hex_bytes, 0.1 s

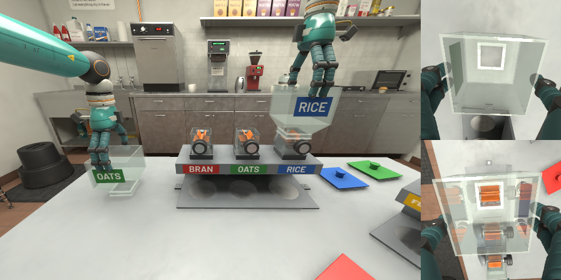R 235 28 401, 0 100 -1, -1 -1 -100, 105, tips 0 -63 146, 12 59 147, -12 59 147. L -281 216 395, 0 100 0, -3 0 100, 105, tips 0 63 146, 12 -59 147, -12 -59 147. Base. Head 0 23. Camera 341, 0 39 92, 100 0 0

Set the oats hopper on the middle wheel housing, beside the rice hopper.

8008008008008008002D98007BF7F38008357F98008357F98018047A6800800800499800800800800800800800800800800800800800800
